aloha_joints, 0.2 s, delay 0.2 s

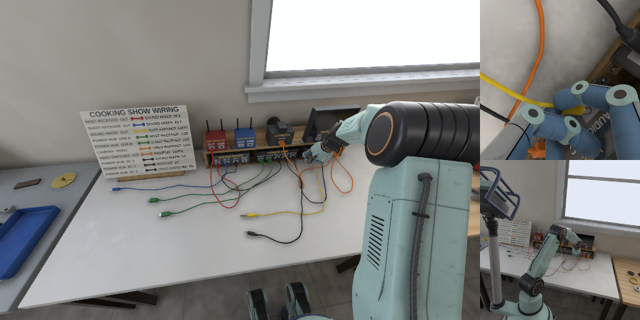R joints 25 31 89 25 33 -43, 569 -231 26, 37 0 -93, 93 0 37, 15, tips 0 28 99, 9 -4 128, -8 -4 128. Torso joints 164. Base. Head -8 45. Camera 59 199 596, 70 -10 -71, -14 -99 0
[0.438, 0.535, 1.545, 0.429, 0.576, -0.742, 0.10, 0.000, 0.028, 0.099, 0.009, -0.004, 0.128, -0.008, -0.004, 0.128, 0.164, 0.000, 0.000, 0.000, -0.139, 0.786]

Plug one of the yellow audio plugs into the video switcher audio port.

[0.430, 0.561, 1.501, 0.439, 0.570, -0.741, 0.01, 0.000, 0.028, 0.099, -0.001, -0.001, 0.124, -0.001, -0.001, 0.126, 0.164, 0.000, 0.000, 0.000, -0.139, 0.788]
